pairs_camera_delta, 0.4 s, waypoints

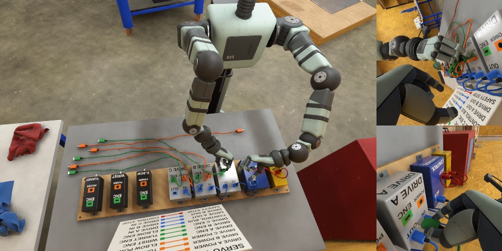R 155 187 856, 2 93 36, 99 -6 9, 6, tips 12 26 104, 13 52 105, 5 38 52, -8 36 47. L 221 190 765, -53 83 16, 81 55 -17, 20, tips 12 -17 105, 12 -62 105, 5 -36 62, -8 -34 55. Base. Camera 1778, 4 -49 -87

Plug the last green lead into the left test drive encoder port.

R: position x=-2 y=+8 z=+8 rotation rx=-1.4 ry=-0.3 rz=-1.8 grip=-6 thumb thumb_x=+1 thumb_y=+10 thumb_z=-3 index index_x=+2 index_y=-11 index_z=-4 middle middle_x=+0 middle_y=+0 middle_z=+0 ring ring_x=+0 ring_y=+0 ring_z=+0 | L: position x=-2 y=+1 z=+1 rotation rx=+0.1 ry=+0.2 rz=+0.0 grip=-1 thumb thumb_x=+0 thumb_y=+0 thumb_z=+0 index index_x=+0 index_y=+0 index_z=+0 middle middle_x=+0 middle_y=+0 middle_z=+0 ring ring_x=+0 ring_y=+0 ring_z=+0 | base forward=+0 left=+0 turn_left=+0.0
